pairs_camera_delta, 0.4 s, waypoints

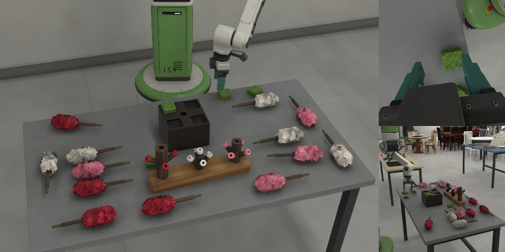R 123 -183 2125, -5 73 68, -12 -68 72, 65. Base. Camera 2005, 1 -77 -63

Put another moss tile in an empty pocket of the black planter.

position x=+28 y=+20 z=+54 rotation rx=-3.5 ry=+2.5 rz=-0.8 | base forward=+0 left=+0 turn_left=+0.0
